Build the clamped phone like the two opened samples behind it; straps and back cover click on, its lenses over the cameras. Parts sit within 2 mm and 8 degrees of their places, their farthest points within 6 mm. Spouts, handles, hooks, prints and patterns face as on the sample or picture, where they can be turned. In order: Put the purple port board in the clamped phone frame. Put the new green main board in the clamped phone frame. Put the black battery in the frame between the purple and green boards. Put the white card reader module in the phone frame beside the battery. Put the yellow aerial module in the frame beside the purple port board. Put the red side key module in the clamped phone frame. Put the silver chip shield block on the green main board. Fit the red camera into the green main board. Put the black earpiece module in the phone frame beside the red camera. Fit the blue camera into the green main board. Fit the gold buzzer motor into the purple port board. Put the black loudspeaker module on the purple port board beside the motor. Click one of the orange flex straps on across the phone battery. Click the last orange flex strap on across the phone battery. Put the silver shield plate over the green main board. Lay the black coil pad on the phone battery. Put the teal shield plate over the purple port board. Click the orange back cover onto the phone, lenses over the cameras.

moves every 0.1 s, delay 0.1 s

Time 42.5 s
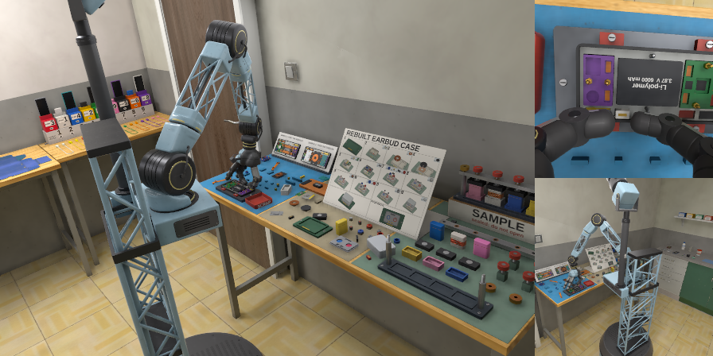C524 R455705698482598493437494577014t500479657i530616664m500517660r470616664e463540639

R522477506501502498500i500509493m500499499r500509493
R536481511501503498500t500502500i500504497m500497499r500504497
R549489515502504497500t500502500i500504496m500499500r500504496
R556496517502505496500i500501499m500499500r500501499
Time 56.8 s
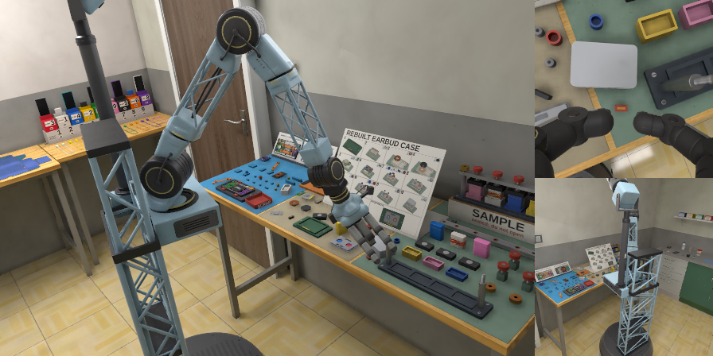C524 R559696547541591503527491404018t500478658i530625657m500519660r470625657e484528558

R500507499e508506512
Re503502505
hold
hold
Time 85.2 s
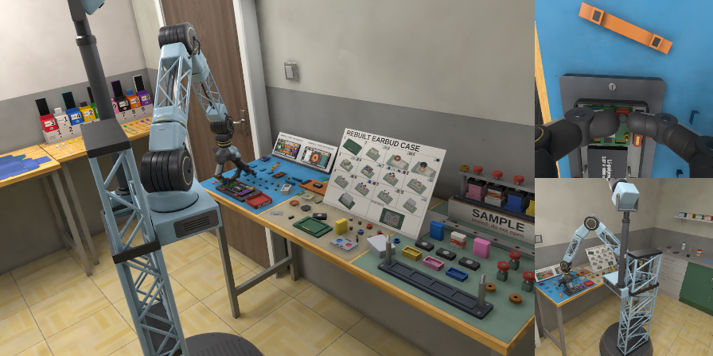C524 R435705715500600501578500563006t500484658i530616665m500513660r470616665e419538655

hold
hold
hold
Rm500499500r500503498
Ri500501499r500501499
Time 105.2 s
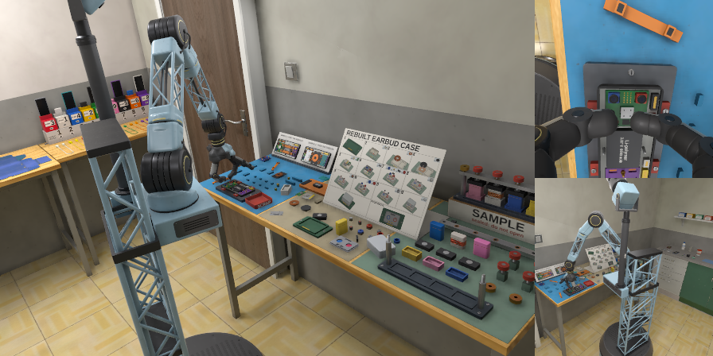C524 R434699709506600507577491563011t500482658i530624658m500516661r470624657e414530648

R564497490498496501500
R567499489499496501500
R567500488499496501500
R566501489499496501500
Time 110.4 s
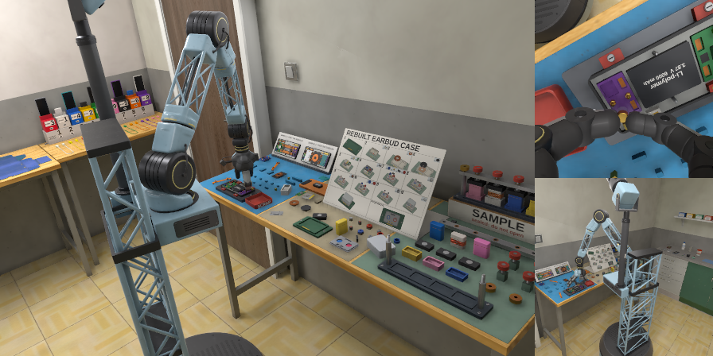C524 R456703688499600504484496599005t500484658i530616664m500512660r470616665e449530636

hold
hold
R500502499500500499500
R500504500
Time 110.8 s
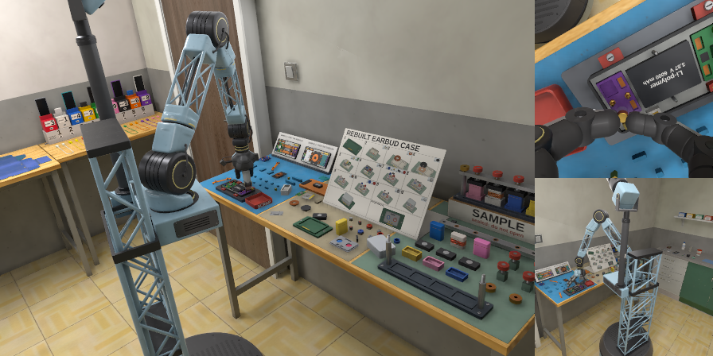C524 R456703688499600504484496599005t500484658i530616664m500512660r470616665e449530636

R499505500500500499500
R501504500
R501504499
R501503500
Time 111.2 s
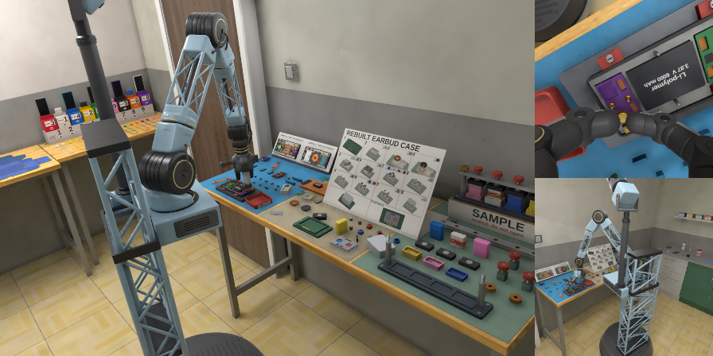C524 R456705688500600504484496599005t500484658i530616664m500512660r470616665e448531638

R501503500
hold
hold
hold
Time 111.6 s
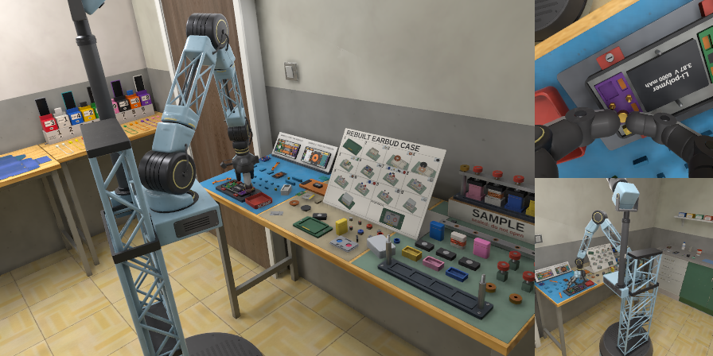C524 R457706688500600504484496599005t500484658i530616664m500512660r470616665e448532639

Rt500501500m500499499
Rt500500499m500499500
Rt500499500m500501500
hold
Rt500498500m500502500
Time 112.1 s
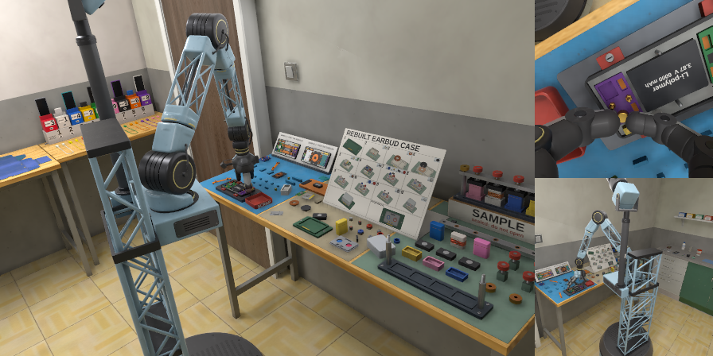C524 R456706688500600504484496599005t500484658i530616664m500512660r470616665e448532639

Ri500504497m500503500r500504497
Ri500506495m500503500r500507495
Ri500507494r500507494
R500497500i500505495r500505496
R500493500i500504497r500504497
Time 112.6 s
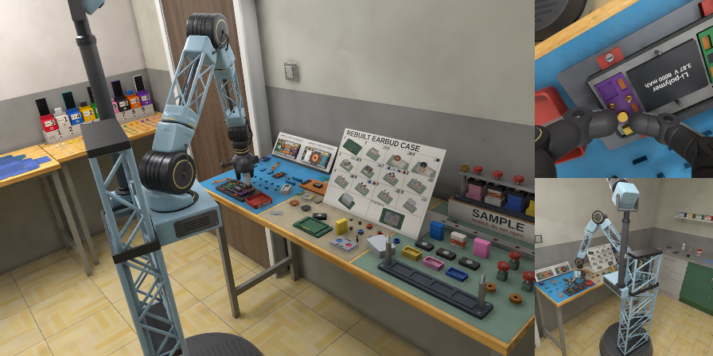C524 R456706688500600504484496599010t500482658i530621660m500515660r470621660e448532639

R502484498t500497501m500503500
R505476495t500494501m500507500
R510470490500499499500t500490501m500510500e493480474
R516470484500498499500t500488500m500511500
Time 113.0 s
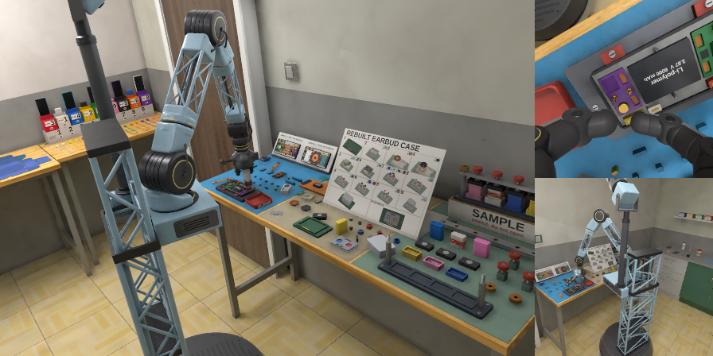C524 R457700688500600504484496599014t500480658i530625657m500518660r470624658e447528634

R525471477500497498500t500487501m500511500
R535474467500496498500t500488502m500512502
R541477460501495498500t500488507m500512507
R544481457501495498500t500488511m500511511
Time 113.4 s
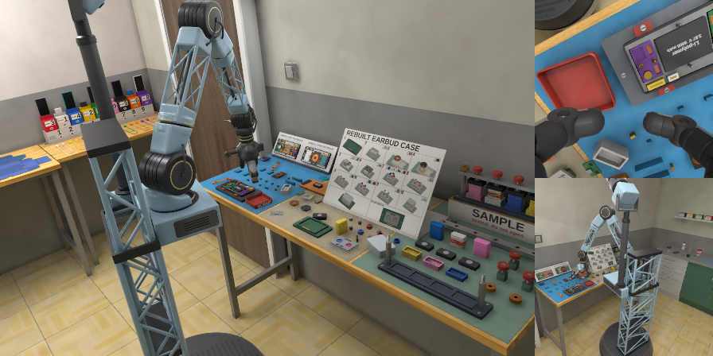C524 R467689679503600504480496598040t500467659i530625657m500531661r470624658e447520620

R545485456501495497500t500487515m500507513
R546488457501495497500t500488512m500510511e506491468
R545489458501495497500t500488507m500512507
R544491458501495497500t500489503m500513503
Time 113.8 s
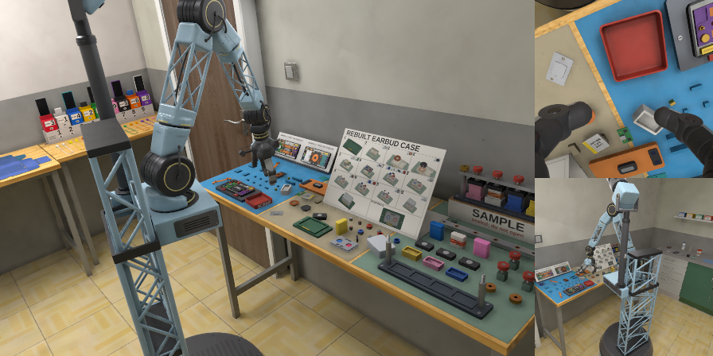C524 R483683664505600507473495596065t500454671i530625657m500543673r470624658e451515604

R543492458500495497500t500489500m500512501
R542494459500495498500
R542495461501495498500m500505500
R542496461501495497500
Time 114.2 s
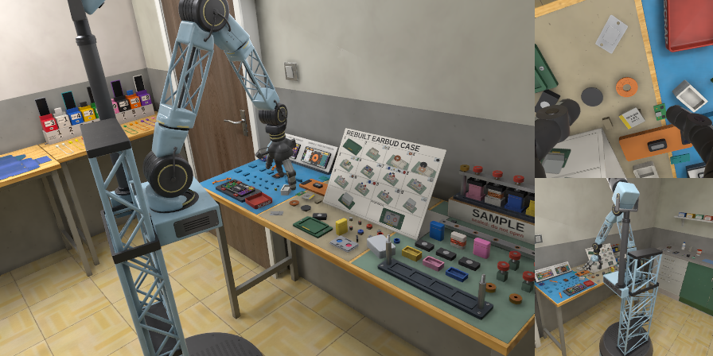C524 R503679646508599509465495594096t500439676i530625657m500558678r470624658e455513592

R542496461501496497500t500499500
R541496462501496497500
R542497461502495497500
R542497460502495497500
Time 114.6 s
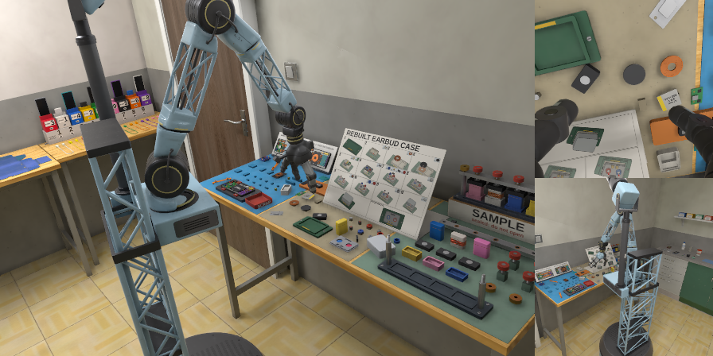C524 R520677630511599511459494591099t500438676i530625657m500560678r470624658e461514580

R544496460501495497500
R544497459501495498500
R547497458502495498500
R549497455502495497500
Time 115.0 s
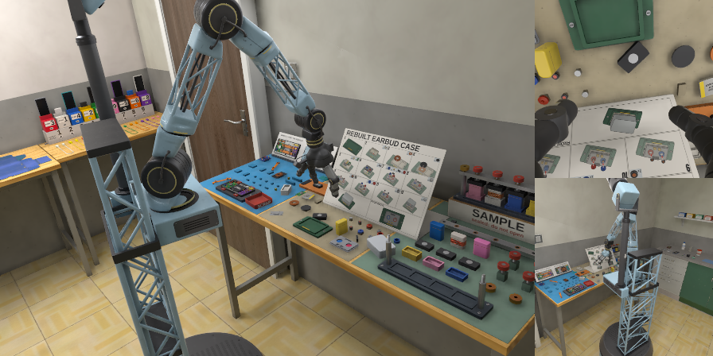C524 R537676615513598514452494587100t500437676i530625657m500560678r470624658e468517567

R551497454502495497500
R551498455502494497500
R552498454502494497500
R552498454502494497500e518521463
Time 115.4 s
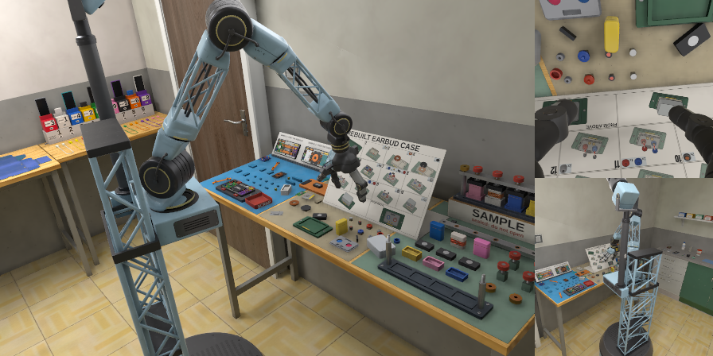C524 R558675597515597518445493583100t500437676i530625657m500560678r470624658e476523551

R552497456503495496500
R553498456503495497500
R553499455502495497500
R554499456502494497500
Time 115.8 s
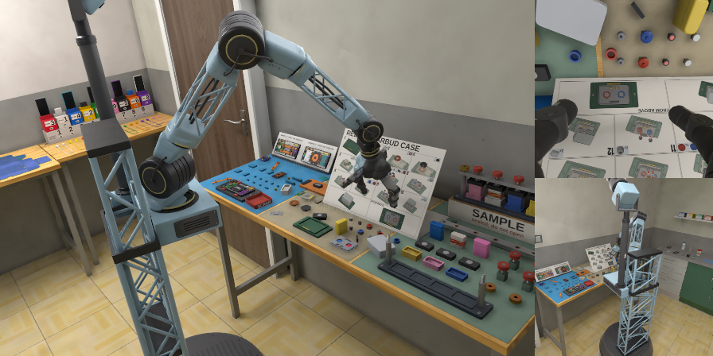C524 R579674579516596523438492578100t500437676i530625657m500560678r470624658e484533535

R554499458502494497500
R555499458503495497500
R555500459503495496500
R556500461502496496500
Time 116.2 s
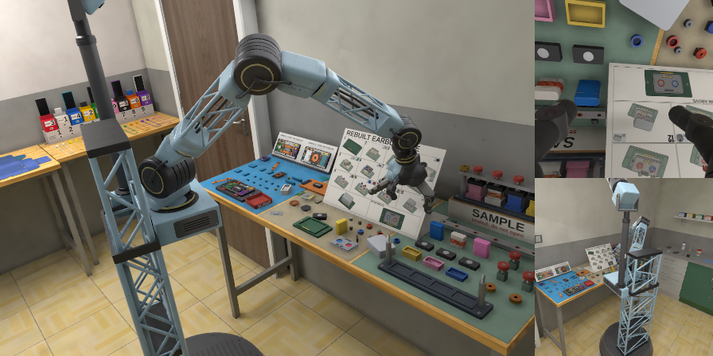C524 R601673562517595527431491572100t500437676i530625657m500560678r470624658e493547522

R555501466502496497500
R553503471501496497500
R548505477501497497500
R544505483501498497500
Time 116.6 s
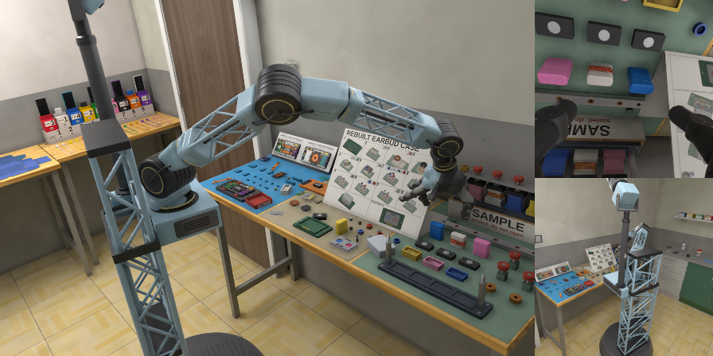C524 R621673549517593531427491568100t500437676i530625657m500560678r470624658e504566515

R541506490501499497500
R541509496
R538511503500500497500
R536515512499501497500
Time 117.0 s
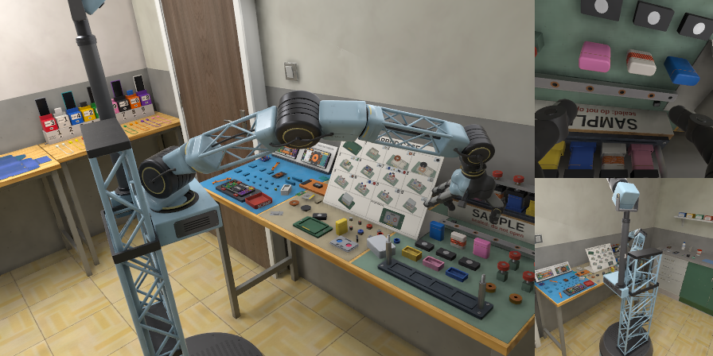C524 R640676542519592534424492565100t500437676i530625657m500560678r470624658e515584519

R531518520499502497500
R525521528498503497500
R517522532497503497500
R508522534497503498500
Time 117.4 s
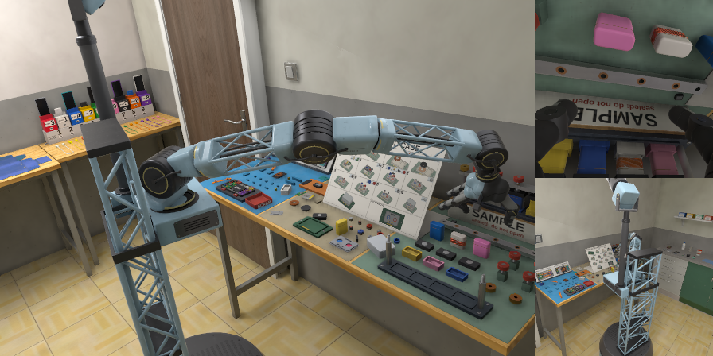C524 R653683549522592533425494566100t500437676i530625657m500560678r470624658e524599529

R502521535497503498500
R496521535497503499500
R493519533497504499500
R492517530498504499500
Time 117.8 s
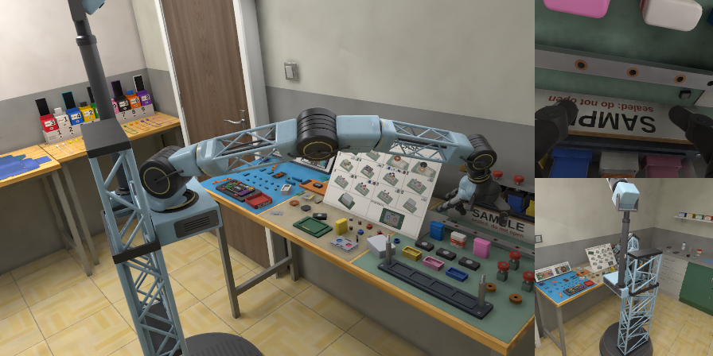C524 R655692562525593528428499569100t500437676i530625657m500560678r470623658e526598536

R493513526498503499500
R493511522499503500500
R494509518499502500500
R496506512499502500500
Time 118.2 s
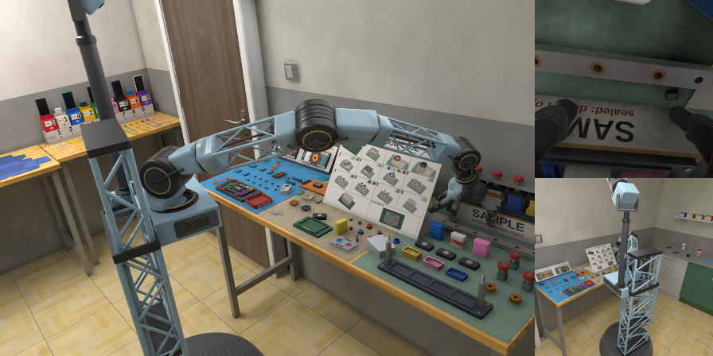C524 R652698573527593524431501573100t500437676i530625657m500560678r470623658e525593540

R498503506
hold
R499501501
hold
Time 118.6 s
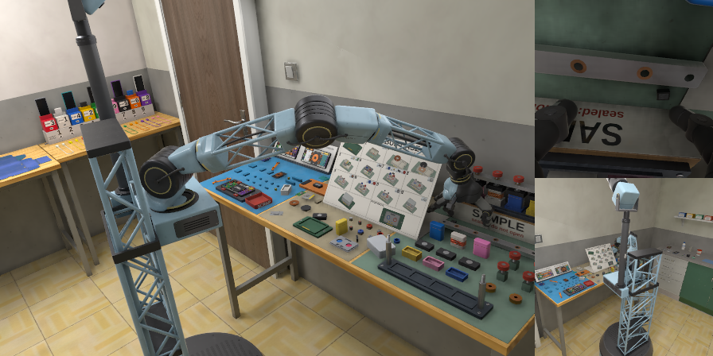C524 R651700576528593523433502574100t500437676i530625657m500560678r470623658e526592542

hold
R500503502
R499507504500499501500
R498510505
